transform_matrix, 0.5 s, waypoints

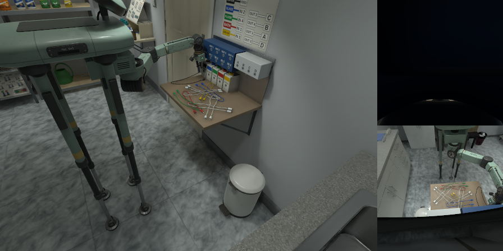R 845 261 864, 21 1 -98, 1 -100 -1, 13. Base. Camera -9 -960 1495, 41 66 -63, 86 -51 2
matrix: 0.977 0.014 0.214 0.845 0.012 -1.000 0.011 0.261 0.214 -0.008 -0.977 0.864; gripper: 0.013
base: 0.000 0.000 0.000

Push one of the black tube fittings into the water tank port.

matrix: 0.976 0.014 0.216 0.845 0.012 -1.000 0.011 0.261 0.216 -0.008 -0.976 0.865; gripper: 0.024
